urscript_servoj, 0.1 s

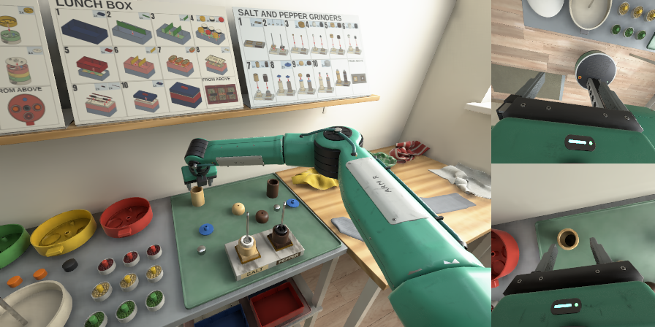R joints 98 22 -106 77 -106 63 61, 786 -105 107, 49 0 -87, 0 -100 1, 66. L joints 139 80 -98 128 124 -116 55, 336 384 335, 0 0 -100, 0 -100 0, 110. Torso joints 601. Base. Head -22 30. Camera 139 -31 566, 80 -32 -50, -37 -93 0
servoj([1.7051, 0.3899, -1.8426, 1.3428, -1.8488, 1.1045, 1.0634]) # right
rq_move(102) # right
servoj([2.4325, 1.4027, -1.7108, 2.2320, 2.1579, -2.0202, 0.9583]) # left
rq_move(0) # left
set_torso([0.601])
set_base([0.000, 0.000, 0.0000])
set_head([-0.3824, 0.5238])

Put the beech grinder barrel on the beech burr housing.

servoj([1.6816, 0.3358, -1.8345, 1.2459, -1.8454, 1.0849, 1.0258]) # right
servoj([2.4331, 1.4023, -1.7103, 2.2330, 2.1599, -2.0198, 0.9601]) # left
set_base([0.000, 0.000, 0.0002])
set_head([-0.3821, 0.5255])
